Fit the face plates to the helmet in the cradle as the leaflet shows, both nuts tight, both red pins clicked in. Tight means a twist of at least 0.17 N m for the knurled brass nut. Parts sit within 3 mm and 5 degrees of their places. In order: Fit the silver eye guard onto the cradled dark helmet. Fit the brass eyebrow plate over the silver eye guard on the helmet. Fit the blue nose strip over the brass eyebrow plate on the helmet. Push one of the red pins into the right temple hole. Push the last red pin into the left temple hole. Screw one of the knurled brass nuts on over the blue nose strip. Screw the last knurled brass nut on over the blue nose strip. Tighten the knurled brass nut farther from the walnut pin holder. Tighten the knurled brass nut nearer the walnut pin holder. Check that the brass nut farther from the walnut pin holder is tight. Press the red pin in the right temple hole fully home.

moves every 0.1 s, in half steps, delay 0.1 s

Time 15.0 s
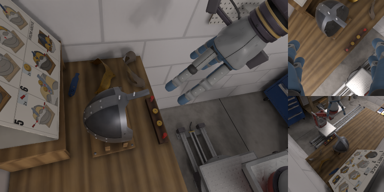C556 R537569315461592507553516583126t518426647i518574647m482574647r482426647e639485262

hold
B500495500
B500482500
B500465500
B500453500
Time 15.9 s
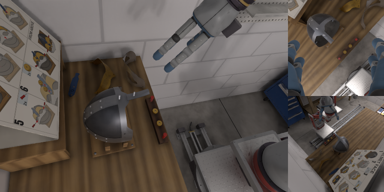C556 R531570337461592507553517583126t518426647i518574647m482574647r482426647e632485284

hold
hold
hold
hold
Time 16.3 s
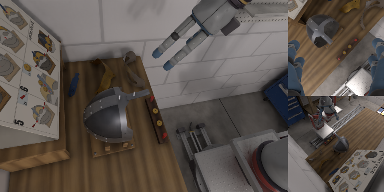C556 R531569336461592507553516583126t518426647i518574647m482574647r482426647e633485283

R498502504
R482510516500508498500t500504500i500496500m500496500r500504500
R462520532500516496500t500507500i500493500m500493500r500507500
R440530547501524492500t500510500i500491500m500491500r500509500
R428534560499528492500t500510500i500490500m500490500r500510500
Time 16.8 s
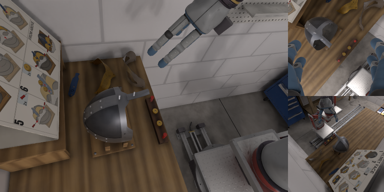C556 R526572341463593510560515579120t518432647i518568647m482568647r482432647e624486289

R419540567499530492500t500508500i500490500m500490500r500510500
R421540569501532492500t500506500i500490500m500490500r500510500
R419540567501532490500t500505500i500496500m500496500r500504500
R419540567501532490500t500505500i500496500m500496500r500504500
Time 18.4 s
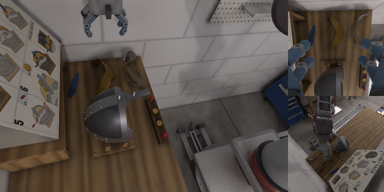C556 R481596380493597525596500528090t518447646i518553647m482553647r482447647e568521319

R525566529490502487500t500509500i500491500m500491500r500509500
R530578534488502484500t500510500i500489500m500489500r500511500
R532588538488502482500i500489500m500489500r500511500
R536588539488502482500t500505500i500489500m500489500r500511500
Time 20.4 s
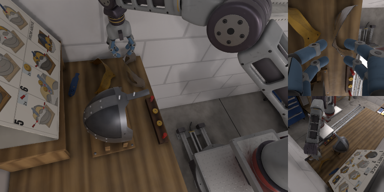C556 R497635395519598506594480527030t518477647i518523647m482523647r482477647e559548338

R510544501
R508536501
R506528501
R506522501
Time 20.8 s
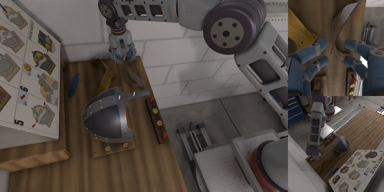C556 R499644395519598506594480526030t518477647i518523647m482523647r482477647e559550339

R504524502
R504522502
R504520500
R502512500
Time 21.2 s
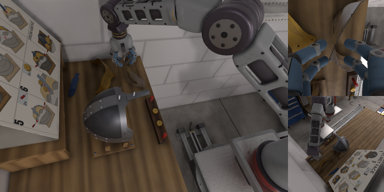C556 R500649396520598506594480527030t518477647i518523647m482523647r482477647e558551340

hold
hold
hold
Rt500504500i500496500m500496500r500504500
Rt500505500i500494500m500494500r500506500
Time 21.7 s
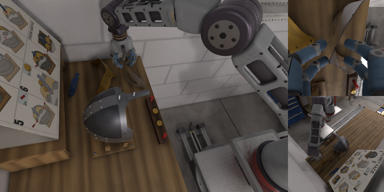C556 R500650396519598506594480527028t518478647i518522647m482522647r482478647e558552340

Rt500505500
Rt500505500i500494500m500494500r500506500
Rt500505500i500494500m500494500r500506500
Rt500505500i500494500m500494500r500506500
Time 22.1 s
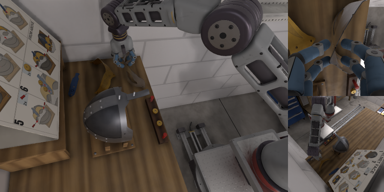C556 R500650396519598506594480527014t518485647i518515647m482515647r482485647e558552340

Rt500505500i500494500m500494500r500506500
Rt500505500i500494500m500494500r500506500
Rt500505500i500494500m500494500r500506500
Rt500505500i500494500m500494500r500506500
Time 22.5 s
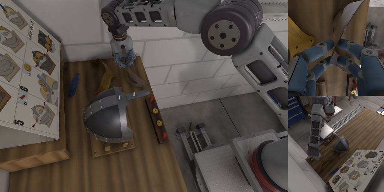C556 R500650396519598506594480527001t518491647i518508647m482508647r482491647e558552340

Rt500501500i500497499m500497499r500503499
Rt500514493i500478488m500478488r500522488
Rt500527482i500461471m500461471r500539471
Rt500534474i500453458m500453457r500547457
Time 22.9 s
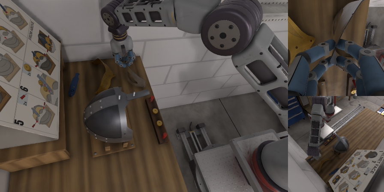C556 R500650396519598506594480527000t519494646i518506646m482506647r482494647e558552340

Rm500454458r500546458
R500486500t499532476m500454459r500546459
R500462500t499531477r500545460
R500434496498500502500i500454459
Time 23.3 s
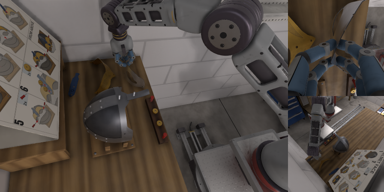C556 R500647396519598506594480527000t519495645i518506646m482506646r482494646e559550339

R503416488497500506500
R509404479497500512500
R512398469494500519500
R514394463493500523500
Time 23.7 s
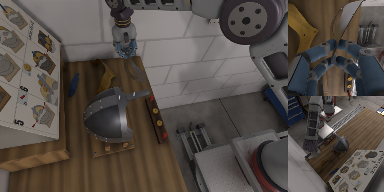C556 R501629392511599503596488527000t519495645i518506646m482506646r482494646e566535335

R517392460493500525500
R517394456493500525500
R517394456491500527500
R518396452490500531500
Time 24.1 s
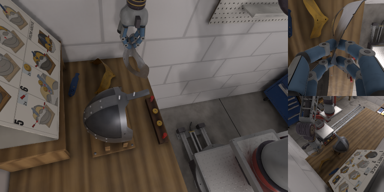C556 R504607383492600498596508527000t519495645i518506646m482506646r482494646e580515327

R520398448490500533500
R523404442490500535500
R526408439487500539500
R528418435487500543500
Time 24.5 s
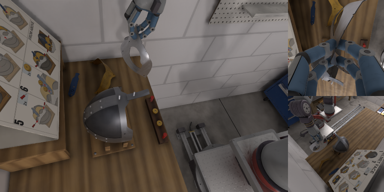C556 R508587371467594491591534526000t519495645i518506646m482506646r482494646e597500316

R528430431487500545500
R527450429487500545500
R529466427487500545500
R529488427487500545500
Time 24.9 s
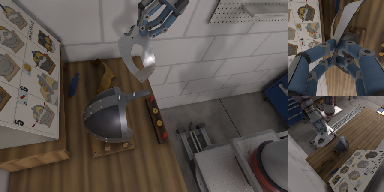C556 R513575356440578483575563521000t519495645i518506646m482506646r482494646e613491304

R529506425487500545500
R527524427487500545500
R527538429487500545500
R526548437489500541500
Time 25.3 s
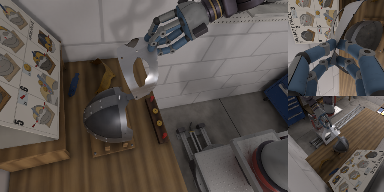C556 R518578340419553477552585514000t519495645i518506646m482506646r482494646e621488298

R521552444490500533500
R518550452492500529500
R515548456493500527500
R512536469496500520500
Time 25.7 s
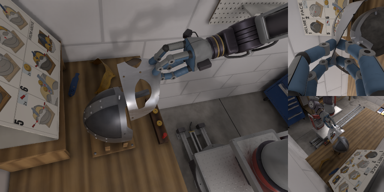C556 R522588329409533475532594508000t519495645i518506646m482506646r482494646e616490304

R506518485
R502504496500498504500
R500500500
hold
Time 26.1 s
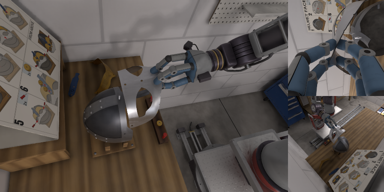C556 R523591327408529474528596507000t519495645i518506646m482506646r482494646e614491307

hold
hold
R494522501500500502500t498531478i501454458m501454459r501545461
R488546503500500504500
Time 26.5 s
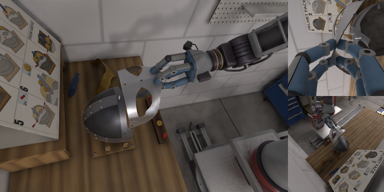C556 R522592327408528474527596508000t519495645i518506646m482506646r482494646e612492308

R485560504
R490556503500500504500
R492544503
R496532502
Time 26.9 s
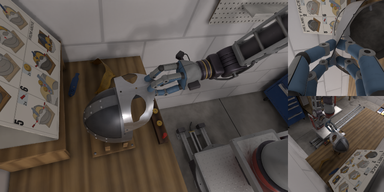C556 R520603328407526474525596507000t519495645i518506646m482506646r482494646e602498318

R500518500
R500514500
R500510500
R500510500
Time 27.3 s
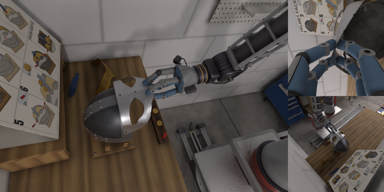C556 R519606328407526474525597507000t519495645i518506646m482506646r482494646e600500321

R500512500
R500516500
R500518500
R500516500
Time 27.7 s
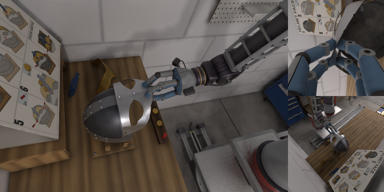C556 R519610328407526474525596507000t519495645i518506646m482506646r482494646e598503323

R500510500
hold
hold
Rt499514491i501469478m501469478r501530480
Rt500480501i500510501m500510501r500489501
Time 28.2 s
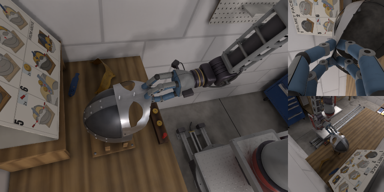C556 R519611328407526474525597507000t519494645i518505646m482506646r482494646e597504324

Rt500471505i500510500m500510500r500482505
Rt500466505i500511500m500511500r500478505
Rt500465500i500514501m500514501r500478504
Rt500466496i500506501m500505501r500477502
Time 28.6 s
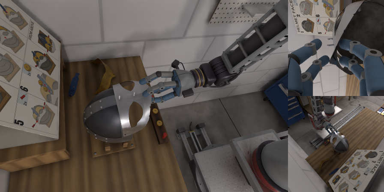C556 R519611328407526474525597507045t519456650i518517646m482517646r482472651e597503324

Rt500476497i500500501m500500501r500477500
Rr500479498
Rt500497500i500497500m500497500r500483497
Rr500484496
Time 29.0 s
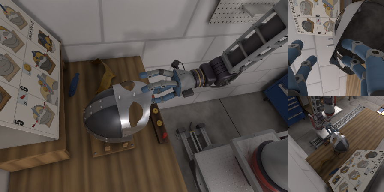C556 R519611328407526474525597507069t519432647i518517647m482517647r482446650e597504324

Rr500488496
hold
R504500502
R521498507
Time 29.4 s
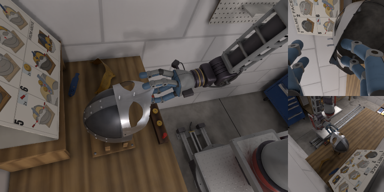C556 R520611328407526474525597507068t519433647i518517647m482516647r482435646e597504324

R540496515r500499500
R542504533500500496500
R528518552503500490500
R496538570504498484500
